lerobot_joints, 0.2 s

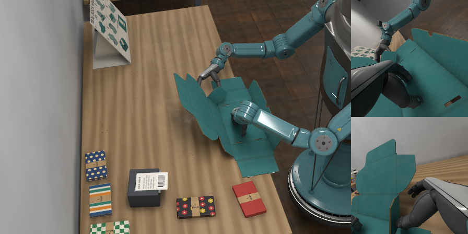R joints 38 18 -8 76 72 -56 13, 626 -146 832, 0 87 -50, 100 0 1, 71, tips 14 4 124, 21 90 125, 4 90 125. L joints 57 16 -42 78 68 -79 -47, 542 53 797, 1 0 -100, -9 100 0, 51, tips 18 -14 125, 21 -80 125, 4 -80 125. Torso joints 235. Base. Camera 892 1251 2119, -5 -71 -71, -99 14 -7
{"right_j1.pos": 37.8, "right_j2.pos": 17.7, "right_j3.pos": -8.1, "right_j4.pos": 76.0, "right_j5.pos": 72.1, "right_j6.pos": -56.4, "right_j7.pos": 13.0, "right_grip.pos": 74, "right_thumb_x.pos": 14.5, "right_thumb_y.pos": 4.2, "right_thumb_z.pos": 124.3, "right_index_x.pos": 21.1, "right_index_y.pos": 90.3, "right_index_z.pos": 125.1, "right_middle_x.pos": 3.6, "right_middle_y.pos": 90.4, "right_middle_z.pos": 124.9, "left_j1.pos": 57.0, "left_j2.pos": 16.4, "left_j3.pos": -42.5, "left_j4.pos": 78.0, "left_j5.pos": 67.7, "left_j6.pos": -79.0, "left_j7.pos": -47.4, "left_grip.pos": 54, "left_thumb_x.pos": 18.4, "left_thumb_y.pos": -13.7, "left_thumb_z.pos": 124.5, "left_index_x.pos": 21.1, "left_index_y.pos": -80.2, "left_index_z.pos": 125.2, "left_middle_x.pos": 4.1, "left_middle_y.pos": -80.1, "left_middle_z.pos": 125.0, "t1.pos": 234.6, "forward.pos": 0.0, "left.pos": 0.0, "turn_left.pos": 0.0}

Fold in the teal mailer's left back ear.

{"right_j1.pos": 32.8, "right_j2.pos": 15.3, "right_j3.pos": -8.9, "right_j4.pos": 81.8, "right_j5.pos": 70.2, "right_j6.pos": -53.5, "right_j7.pos": 14.9, "right_grip.pos": 76, "right_thumb_x.pos": 15.5, "right_thumb_y.pos": 2.5, "right_thumb_z.pos": 124.3, "right_index_x.pos": 21.0, "right_index_y.pos": 90.3, "right_index_z.pos": 125.1, "right_middle_x.pos": 3.6, "right_middle_y.pos": 90.4, "right_middle_z.pos": 124.8, "left_j1.pos": 56.0, "left_j2.pos": 16.6, "left_j3.pos": -42.6, "left_j4.pos": 77.4, "left_j5.pos": 67.5, "left_j6.pos": -78.2, "left_j7.pos": -48.3, "left_grip.pos": 54, "left_thumb_x.pos": 14.9, "left_thumb_y.pos": -12.7, "left_thumb_z.pos": 124.5, "left_index_x.pos": 21.1, "left_index_y.pos": -79.4, "left_index_z.pos": 125.4, "left_middle_x.pos": 4.2, "left_middle_y.pos": -80.5, "left_middle_z.pos": 125.2, "t1.pos": 234.0, "forward.pos": 0.0, "left.pos": 0.0, "turn_left.pos": 0.0}
